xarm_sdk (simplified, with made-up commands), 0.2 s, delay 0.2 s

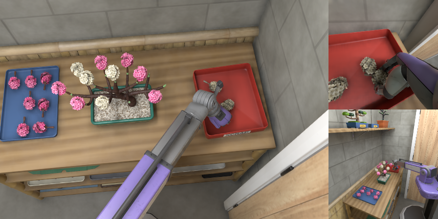R 414 -621 775, 45 -12 -88, -79 -50 -34, 40, tips 15 16 122, 24 71 123, 7 72 123, -8 28 64, -17 31 57. Base. Camera 9 -212 2053, 36 -15 -92, -39 -92 0
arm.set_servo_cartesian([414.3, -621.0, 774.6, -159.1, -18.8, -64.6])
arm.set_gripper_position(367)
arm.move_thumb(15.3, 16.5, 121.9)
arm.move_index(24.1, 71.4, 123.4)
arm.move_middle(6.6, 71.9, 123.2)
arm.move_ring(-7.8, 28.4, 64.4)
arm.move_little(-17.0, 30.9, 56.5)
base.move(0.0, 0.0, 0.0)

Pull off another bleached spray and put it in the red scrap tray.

arm.set_servo_cartesian([414.4, -621.3, 773.0, -159.3, -18.6, -64.5])
arm.set_gripper_position(393)
arm.move_thumb(15.3, 15.2, 121.9)
arm.move_index(24.0, 73.4, 123.3)
arm.move_middle(6.8, 73.8, 123.3)
arm.move_ring(-7.8, 28.4, 63.9)
arm.move_little(-16.4, 30.5, 58.0)
base.move(-0.1, -0.1, 0.0)
